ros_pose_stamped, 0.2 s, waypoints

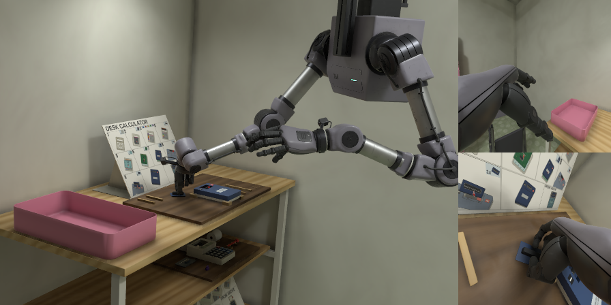R 520 -409 805, 0 0 -100, -19 -98 0, 9, tips 15 30 109, 22 63 110, 5 44 74, -11 40 66, -27 37 59. L 436 250 1125, 61 -53 -59, -79 -34 -52, 96, tips 15 12 123, 26 -105 124, 5 -106 125, -16 -106 122, -40 -102 103. Base. Camera 955 1629 1433, -29 -93 -21, -96 28 7
right_pose: {position: {x: 0.5201, y: -0.4086, z: 0.8053}, orientation: {x: -0.996, y: 0.093, z: -0.001, w: 0.002}}
right_gripper: {position: 0.0089}
right_thumb: {thumb_x: 0.0151, thumb_y: 0.0297, thumb_z: 0.1087}
right_index: {index_x: 0.0224, index_y: 0.0635, index_z: 0.1097}
right_middle: {middle_x: 0.0050, middle_y: 0.0437, middle_z: 0.0740}
right_ring: {ring_x: -0.0113, ring_y: 0.0403, ring_z: 0.0661}
right_little: {little_x: -0.0270, little_y: 0.0375, little_z: 0.0591}
left_pose: {position: {x: 0.4365, y: 0.2504, z: 1.1252}, orientation: {x: 0.680, y: -0.577, z: 0.453, w: 0.003}}
left_gripper: {position: 0.0960}
left_thumb: {thumb_x: 0.0150, thumb_y: 0.0120, thumb_z: 0.1231}
left_index: {index_x: 0.0259, index_y: -0.1054, index_z: 0.1244}
left_middle: {middle_x: 0.0050, middle_y: -0.1062, middle_z: 0.1253}
left_ring: {ring_x: -0.0161, ring_y: -0.1063, ring_z: 0.1217}
left_little: {little_x: -0.0397, little_y: -0.1020, little_z: 0.1032}
base: {forward: 0.0000, left: 0.0000, turn_left: 0.000}

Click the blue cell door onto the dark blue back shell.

right_pose: {position: {x: 0.5194, y: -0.4087, z: 0.8030}, orientation: {x: -0.996, y: 0.093, z: -0.001, w: 0.002}}
right_gripper: {position: 0.0088}
right_thumb: {thumb_x: 0.0150, thumb_y: 0.0294, thumb_z: 0.1090}
right_index: {index_x: 0.0221, index_y: 0.0631, index_z: 0.1097}
right_middle: {middle_x: 0.0050, middle_y: 0.0437, middle_z: 0.0734}
right_ring: {ring_x: -0.0115, ring_y: 0.0394, ring_z: 0.0656}
right_little: {little_x: -0.0272, little_y: 0.0367, little_z: 0.0589}
left_pose: {position: {x: 0.4362, y: 0.2504, z: 1.1250}, orientation: {x: 0.680, y: -0.581, z: 0.448, w: 0.005}}
base: {forward: -0.0001, left: 0.0001, turn_left: -0.001}
